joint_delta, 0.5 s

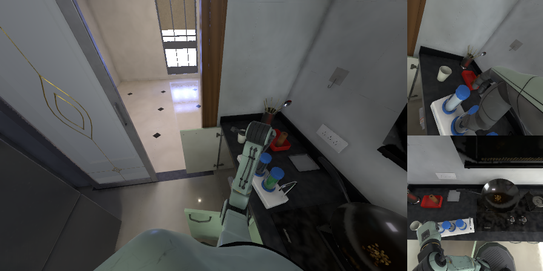R joints -28 30 127 -15 -111 9, 596 230 253, 17 3 -99, 98 13 17, 73, tips 19 10 148, 31 102 150, 9 102 150, -13 49 79. Torso joints 590. Base. Camera 84 62 766, 48 54 -69, 75 -66 0

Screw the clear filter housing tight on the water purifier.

R506441611528500467500t500500500i501500500m500500500r500500501 B500500500
